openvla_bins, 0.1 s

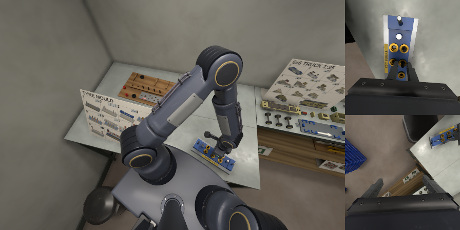R 558 211 362, 1 47 88, -62 -69 37, 110. L 239 197 734, 0 48 88, 56 -73 40, 24. Base. Head 35 61. Camera 1577, 0 -48 -88

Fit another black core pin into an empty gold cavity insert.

128 128 128 128 128 128 255 126 121 120 128 128 128 55 128 128 128 128 128
